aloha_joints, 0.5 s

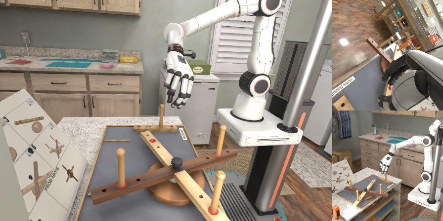R joints 1 0 117 23 79 -153, 501 143 176, 28 10 -96, -24 97 3, 38, tips 21 37 177, 34 96 178, 9 96 178, -14 57 93, -30 55 85. Torso joints 483. Camera 672 878 448, -17 -91 -39, -98 16 6
[0.015, -0.005, 2.039, 0.408, 1.383, -2.671, 0.28, 0.021, 0.037, 0.177, 0.034, 0.096, 0.178, 0.009, 0.096, 0.178, -0.014, 0.057, 0.093, -0.030, 0.055, 0.085, 0.483]

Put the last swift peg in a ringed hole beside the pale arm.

[0.140, 0.102, 2.011, 0.426, 1.333, -2.761, 0.28, 0.021, 0.037, 0.177, 0.034, 0.096, 0.178, 0.009, 0.097, 0.178, -0.014, 0.057, 0.093, -0.030, 0.055, 0.085, 0.483]
